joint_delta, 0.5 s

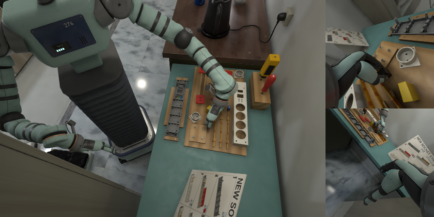R joints 34 29 -38 101 75 -82 13, 439 -50 109, 0 0 -100, 47 88 0, 81, tips 13 -10 103, 18 89 104, 3 90 105. L joints 26 52 -18 57 113 -75 -50, 482 444 35, 0 0 -100, -63 77 0, 19, tips 13 -24 104, 17 -55 105, 3 -56 105. Torso joints 369. Base. Camera 769 163 819, -50 12 -86, 38 92 -9

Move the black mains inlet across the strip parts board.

R499501500502499500501500t500500500 L334609538769450609682485t502482494i500511496m500506498 B500500500
